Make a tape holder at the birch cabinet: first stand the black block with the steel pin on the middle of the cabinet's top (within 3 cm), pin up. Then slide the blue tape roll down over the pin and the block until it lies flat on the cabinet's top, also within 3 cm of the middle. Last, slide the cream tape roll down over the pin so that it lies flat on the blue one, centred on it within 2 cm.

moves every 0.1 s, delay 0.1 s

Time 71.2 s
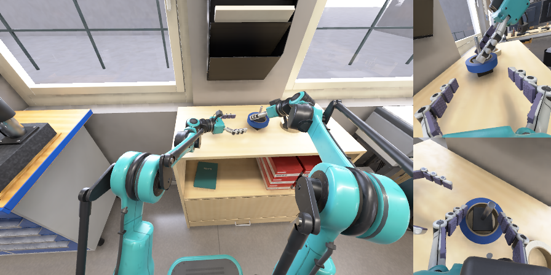C543 R569617423467569565590502544078e557557282 L543622414593515533533501406112e467570300

R500515499498499497500
R498515498498500495500
R499515499498500496500
hold
hold
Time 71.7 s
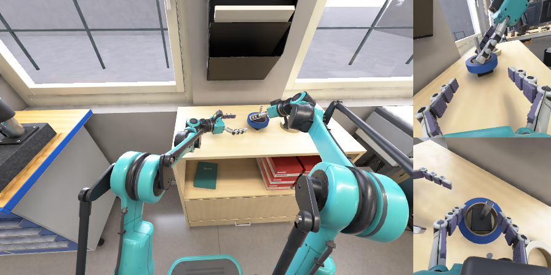C543 R568617423468568565590500544079e557556281 L543622414593515533533501406112e467570300

hold
R501514500499499493500
R500514499501499490500
R501514500499499494500
R503515501496499501500
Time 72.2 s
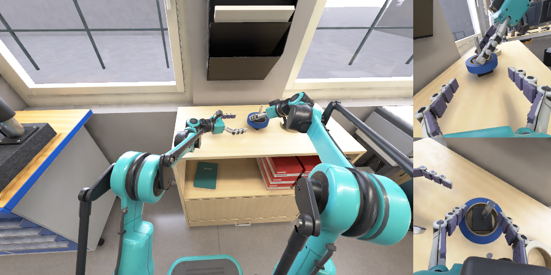C543 R568617423471568567590496544079e556556280 L543622414593515533533501406112e467570300

R505515502492499508500
R505515501492499509500
R503515501495499503500
R500515499498500496500
R497515498501500490500
